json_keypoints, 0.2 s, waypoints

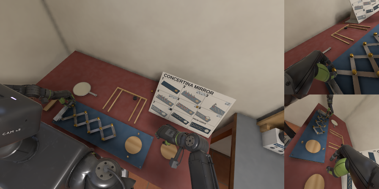R 288 -355 161, 0 0 -100, 33 94 0, 10, tips 15 29 125, 15 64 125, 7 43 74, -10 40 66, -21 39 59. L 289 249 49, -8 -33 -94, -95 32 -3, 4, tips 16 -31 125, 16 -57 126, 7 -44 68, -10 -41 60, -22 -40 54. Base. Camera 77 -300 838, 52 18 -84, 41 -91 6
{"right": {"points": [288.2, -355.0, 281.4, 283.3, -368.5, 161.4, 293.2, -340.6, 161.5], "thumb": [15.0, 29.3, 124.5], "index": [15.3, 64.5, 125.5], "middle": [6.6, 43.3, 74.3], "ring": [-9.9, 39.9, 65.7], "little": [-21.4, 39.3, 59.5]}, "left": {"points": [298.2, 289.1, 162.1, 277.2, 253.2, 48.9, 300.4, 245.5, 49.6], "thumb": [15.9, -30.8, 125.0], "index": [16.1, -56.5, 125.7], "middle": [6.7, -43.8, 67.9], "ring": [-10.1, -41.2, 60.0], "little": [-21.7, -40.2, 54.4]}, "base": [0.0, 0.0, 0.000]}

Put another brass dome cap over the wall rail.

{"right": {"points": [288.5, -354.9, 281.4, 283.5, -368.5, 161.3, 293.4, -340.4, 161.5], "thumb": [15.0, 28.8, 124.3], "index": [15.2, 64.9, 125.3], "middle": [6.5, 43.9, 73.5], "ring": [-9.9, 39.9, 65.8], "little": [-20.8, 38.6, 58.9]}, "left": {"points": [298.0, 288.9, 158.6, 279.2, 252.3, 45.4, 298.2, 246.0, 46.1], "thumb": [15.6, -36.7, 123.8], "index": [16.9, -51.3, 124.1], "middle": [6.7, -43.9, 68.2], "ring": [-10.2, -41.1, 60.0], "little": [-21.5, -40.3, 54.8]}}
